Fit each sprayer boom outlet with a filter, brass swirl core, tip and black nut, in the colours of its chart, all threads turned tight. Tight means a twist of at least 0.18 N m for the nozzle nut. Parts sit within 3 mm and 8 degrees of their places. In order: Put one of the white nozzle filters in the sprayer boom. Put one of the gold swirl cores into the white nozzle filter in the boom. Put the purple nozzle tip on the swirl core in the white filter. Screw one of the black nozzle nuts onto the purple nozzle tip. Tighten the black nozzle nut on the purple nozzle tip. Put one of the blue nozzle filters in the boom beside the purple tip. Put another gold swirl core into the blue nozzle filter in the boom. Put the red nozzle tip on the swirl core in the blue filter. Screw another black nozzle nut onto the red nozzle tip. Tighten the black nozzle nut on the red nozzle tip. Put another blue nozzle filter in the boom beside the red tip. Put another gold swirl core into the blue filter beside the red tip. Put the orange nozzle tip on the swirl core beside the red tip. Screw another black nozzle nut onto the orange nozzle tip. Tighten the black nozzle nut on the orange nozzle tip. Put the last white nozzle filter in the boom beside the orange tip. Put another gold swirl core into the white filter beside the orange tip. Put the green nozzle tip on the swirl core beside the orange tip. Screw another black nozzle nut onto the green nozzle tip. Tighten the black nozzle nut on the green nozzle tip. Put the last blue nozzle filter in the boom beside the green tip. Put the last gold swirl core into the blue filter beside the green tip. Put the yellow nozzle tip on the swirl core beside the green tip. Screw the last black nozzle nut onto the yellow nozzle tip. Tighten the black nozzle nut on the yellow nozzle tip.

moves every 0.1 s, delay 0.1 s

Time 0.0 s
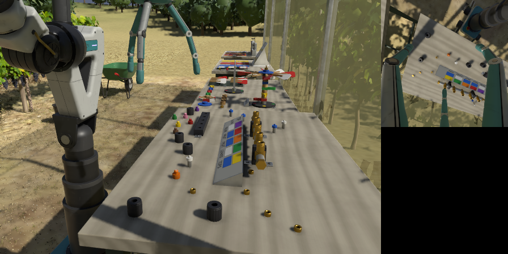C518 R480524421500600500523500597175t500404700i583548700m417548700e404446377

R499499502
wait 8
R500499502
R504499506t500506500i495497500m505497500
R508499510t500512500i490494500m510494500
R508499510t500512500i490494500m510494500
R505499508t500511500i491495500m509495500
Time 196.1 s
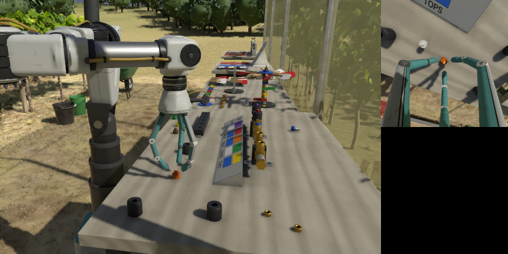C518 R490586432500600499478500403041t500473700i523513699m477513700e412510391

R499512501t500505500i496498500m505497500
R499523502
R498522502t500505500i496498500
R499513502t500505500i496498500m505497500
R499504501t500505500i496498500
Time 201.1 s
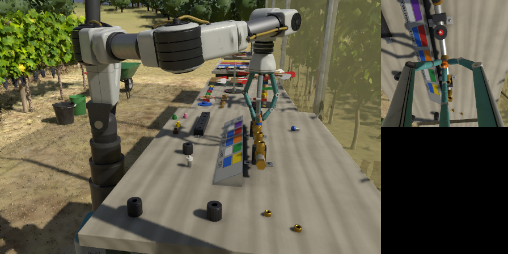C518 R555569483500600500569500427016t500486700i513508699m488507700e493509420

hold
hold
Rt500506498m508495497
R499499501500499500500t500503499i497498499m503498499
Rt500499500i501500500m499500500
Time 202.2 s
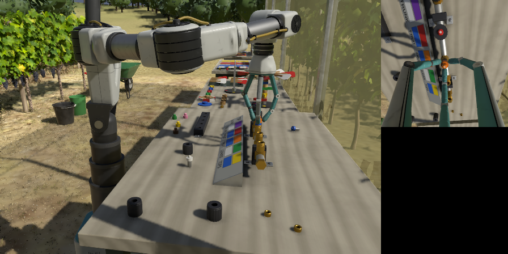C518 R555570483500600500569500428022t500483700i516509699m485509700e493510420

Rt500488500m489506500
hold
hold
R499488501
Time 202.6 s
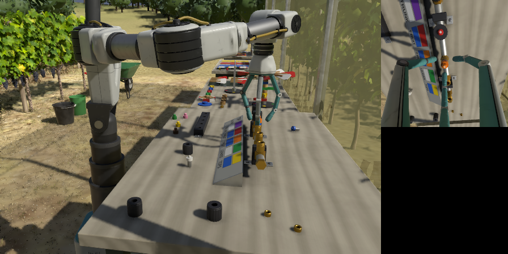C518 R555570483500600500569500428051t500468700i528516700m473516700e493510420

R499477501
R499461501499497500500
R496452501499493500500
R485452499500488500500
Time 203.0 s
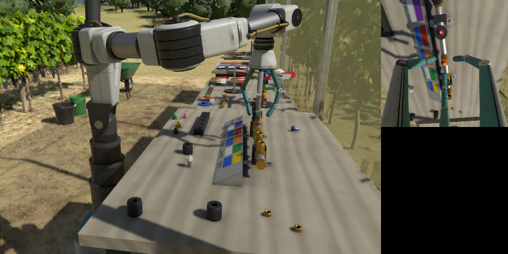C518 R555565483500600500570500428052t500468700i528516700m472516700e493508420

R470462497500485500500
R453481494500484500500
R442500492500483500500
R437516491500483500500e462510467
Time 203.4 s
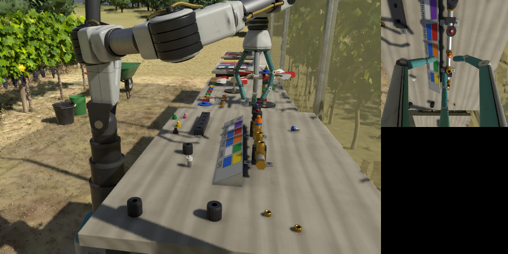C518 R547552482500600500580500439052t500468700i528516700m472516700e490503418

R435523491500483500500e459510468
R436528492500483501500
R437531492500483501500
R439535492500483501500
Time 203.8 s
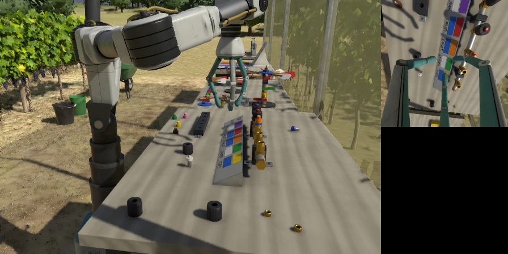C518 R530557479501600500589499454052t500468700i528516700m472516700e478506407

R441537492500484501500
R444540493500484501500
R450542494500483501500
R462540496500483501500
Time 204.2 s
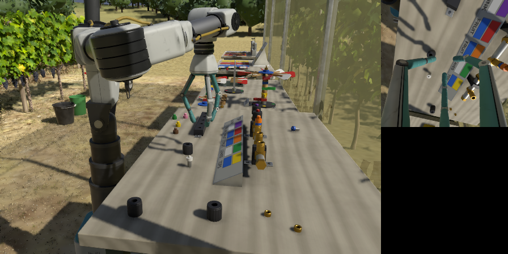C518 R510569476501600500596499471052t500468700i528516700m472516700e464511399

R474535498500484501500
R486523500500489500500
R494512501500494500500
R497503501
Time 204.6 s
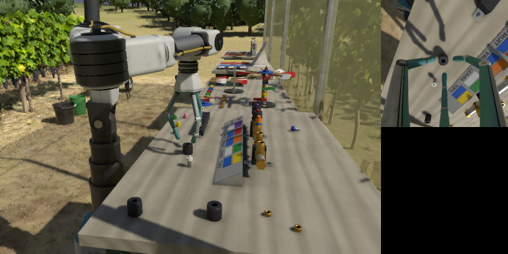C518 R498582474500600500599500489052t500468700i528516700m472516700e457514396

hold
hold
R499512501t500504500i498499500m503498500
R499524501t500506500i496497500m505497500
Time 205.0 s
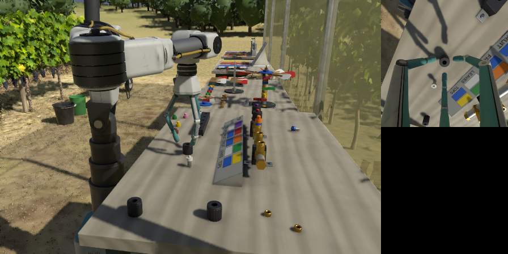C518 R497584474500600500600500493052t500468700i528516700m472516700e456514396

R499524501i496497500
Rt500506500i496497500m505497500
Rt500506500i495498500m505497500
Rt500506500i495498500m505497500
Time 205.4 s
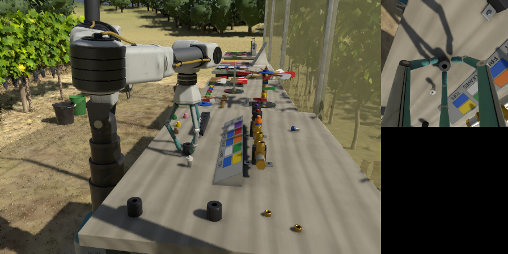C518 R497591474500600500600500493040t500474700i524513699m477513700e456516396

Rt500506500i495498500m505497500
Rt500506500i496497500m505497500
Rt500501500i496497500m501499500
Rt500505498i494496498m507496497
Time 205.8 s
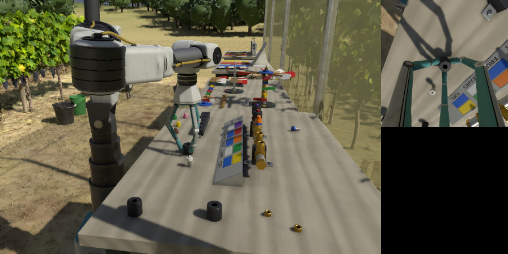C518 R497591474500600500600500493029t500481700i519511700m482511700e456516396

Rt500512495i485491494m516490493
Rt500520492i477487490m525486489
R499494501t500520493i475486490m525486490
R499485501500499500500
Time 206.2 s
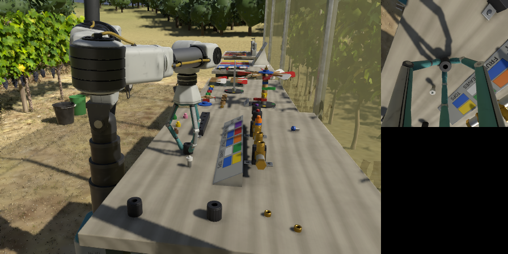C518 R497591474500600500600500493026t500482699i518511699m484510699e456516396

R506476502500497500500t500518494i475485490m524485490
R517469504499494500500e513491505
R531467506499492500500e524491510
R543466508500489500500e531490514
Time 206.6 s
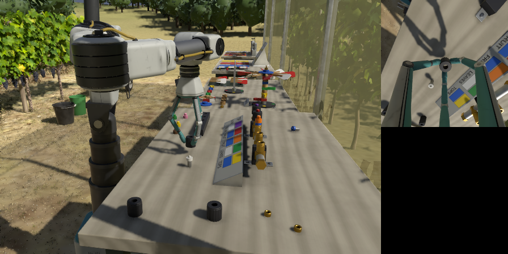C518 R499585474500600500600500495025t500483698i518511699m484510699e457515396

R550467509500488500500
R554468510500487500500
R555469510500486500500
R555471510500486500500
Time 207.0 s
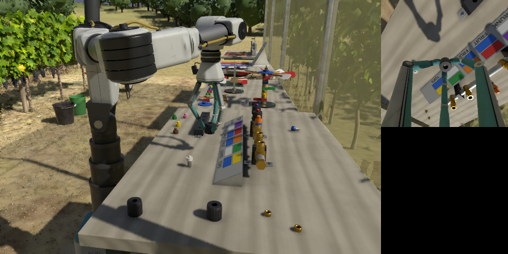C518 R517574477500600500599500510025t500483698i518511699m484510699e469512402

R556472510500486499500
R556473510500486499500t500517494i475485489m525487490
R556475511500487499500
R556478511499487499500e533490528
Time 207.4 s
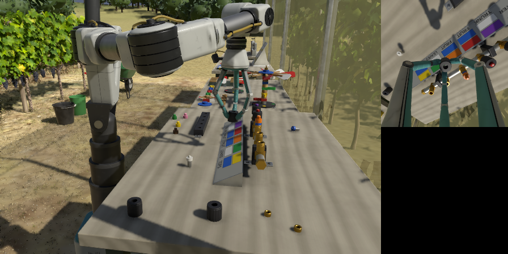C518 R533566479499600500597501524025t500483698i518511699m484510699e482510410

R551484510499487499500e528489526
R542492507499486499500e522494521
R529497505500488499500e514499514
R515500503e507501507
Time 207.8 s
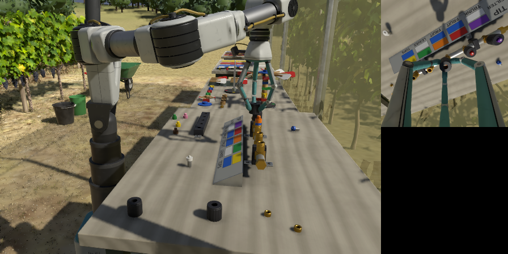C518 R551560482499600500592501538025t500483698i518511699m484510699e492506419

hold
hold
R499499501
hold
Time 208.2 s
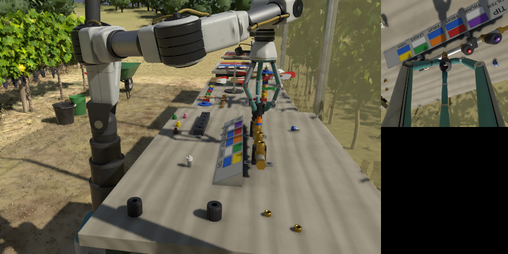C518 R555561483500600500590500544025t500483698i518511699m484510699e494506421

hold
R498501501
R498503500
R498505500
R498506500
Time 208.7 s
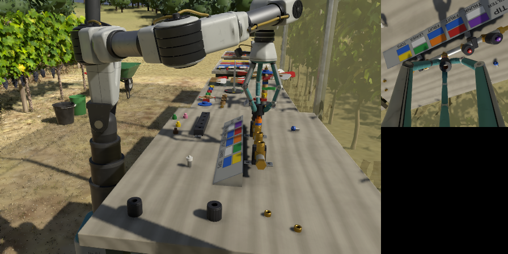C518 R555562483500600500590500544025t500483698i518511699m484510699e494506421

R499506500
R499507501
R499507501
R499506501
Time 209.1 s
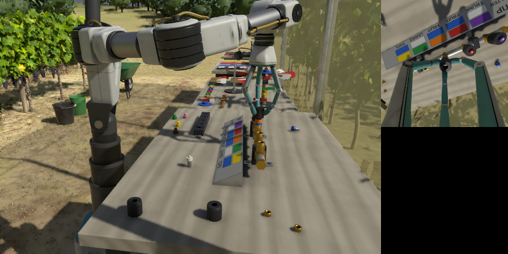C518 R555564482500600500590500544025t500483698i518511699m484510699e493508420

R499506501
R499506501
R499507501
R499506501
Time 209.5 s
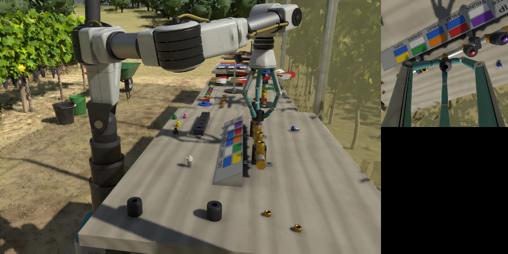C518 R555567482500600500590500544025t500483698i518511699m484510699e493509420

R499506501
R499506501t500516495
R499506501
R499506501
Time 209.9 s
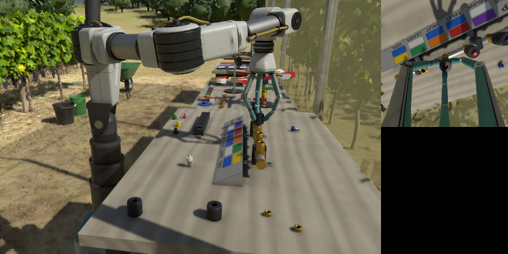C518 R555569482500600500590500544025t500483698i518511699m484510699e493510420

R499506501
R499506501
hold
hold
